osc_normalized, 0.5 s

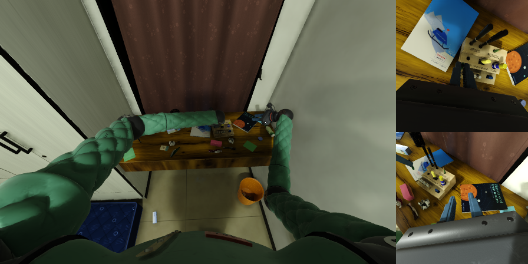R 904 -433 183, 58 54 -61, 76 -62 18, 29. L 892 -135 122, 50 0 -87, 17 -98 10, 8. Base. Camera 145 -5 912, 65 -1 -76, -1 -100 0

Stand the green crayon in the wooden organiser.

[0.000, 0.000, 0.000, 0.000, 0.000, 0.000, 0.47, 0.166, -0.153, -0.067, 0.197, -0.424, -0.037, 1.00, 0.000, 0.000, 0.000]
